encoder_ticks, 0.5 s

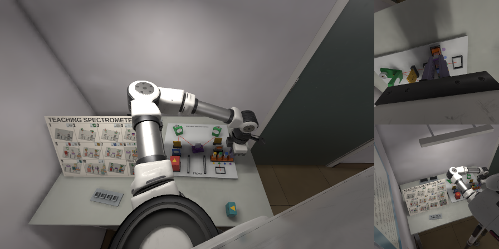R joints -3 101 103 119 86 72 -2, 480 -346 77, -2 -1 -100, -92 38 1, 12. Torso joints 684. Base. Head -20 48. Camera 244 -27 653, 63 -23 -74, -34 -94 0
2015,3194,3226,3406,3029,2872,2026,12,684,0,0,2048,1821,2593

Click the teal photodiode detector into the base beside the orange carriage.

2011,3207,3207,3409,3010,2883,2030,23,684,0,0,2048,1820,2593
